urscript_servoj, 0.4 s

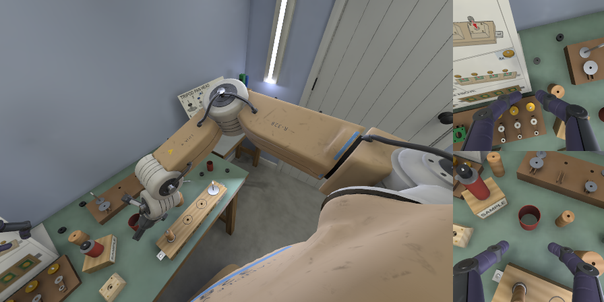R joints 94 -5 -118 95 -46 -25 -122, 409 38 93, 40 30 -87, 61 -79 0, 60, tips 0 -38 146, 0 38 147. L joints 103 33 -117 75 -62 2 -129, 535 338 150, 27 4 -96, 13 -99 0, 20, tips 0 18 146, 0 -18 147. Torso joints 590. Base. Camera 84 -47 615, 58 -44 -69, -60 -80 0
servoj([1.6467, -0.0856, -2.0599, 1.6531, -0.8054, -0.4288, -2.1220]) # right
rq_move(134) # right
set_thumb([0.000, -0.038, 0.146]) # right
set_index([0.000, 0.038, 0.147]) # right
servoj([1.7896, 0.5768, -2.0444, 1.3149, -1.0881, 0.0401, -2.2486]) # left
rq_move(215) # left
set_thumb([0.000, 0.018, 0.146]) # left
set_index([0.000, -0.018, 0.147]) # left
set_torso([0.590])
set_base([0.000, 0.000, 0.0000])

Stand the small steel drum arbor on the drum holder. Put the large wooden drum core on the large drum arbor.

servoj([1.6456, -0.0790, -2.0621, 1.6512, -0.7986, -0.4254, -2.1299]) # right
rq_move(133) # right
set_thumb([0.000, -0.039, 0.146]) # right
set_index([0.000, 0.039, 0.147]) # right
servoj([1.7873, 0.5662, -2.0452, 1.3025, -1.0890, 0.0443, -2.2495]) # left
set_base([0.032, -0.015, -0.1154])
